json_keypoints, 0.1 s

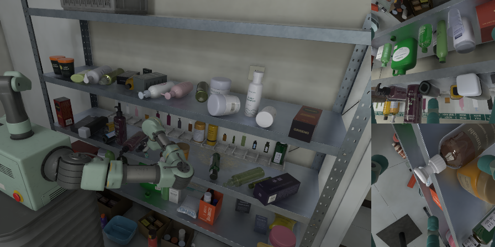R 530 -231 1082, 43 12 -89, 64 -74 21, 117, tips 0 -67 147, 58 33 147, -57 33 147. L 326 394 1026, 46 -24 -85, 2 96 -27, 142, tips 0 82 147, 71 -41 147, -71 -41 147. Base. Camera -340 -785 1766, 81 38 -44, 45 -89 5
{"right": {"points": [478.1, -244.5, 1189.6, 486.4, -179.9, 1067.8, 573.6, -281.4, 1096.9], "thumb": [0.0, -66.8, 146.9], "index": [57.5, 33.1, 146.6], "middle": [-57.4, 33.1, 146.7]}, "left": {"points": [270.7, 423.6, 1128.5, 328.0, 472.4, 1004.8, 324.9, 316.2, 1048.0], "thumb": [0.0, 82.0, 146.6], "index": [71.1, -41.0, 146.5], "middle": [-71.1, -41.0, 146.6]}, "base": [0.0, 0.0, 0.000]}

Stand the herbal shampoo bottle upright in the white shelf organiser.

{"right": {"points": [526.9, -224.0, 1164.8, 549.2, -163.5, 1042.5, 616.5, -278.9, 1074.9], "thumb": [0.0, -66.9, 146.8], "index": [57.5, 32.9, 146.5], "middle": [-57.1, 33.3, 146.6]}, "left": {"points": [270.6, 423.6, 1128.5, 327.9, 472.4, 1004.8, 324.8, 316.2, 1048.0]}}
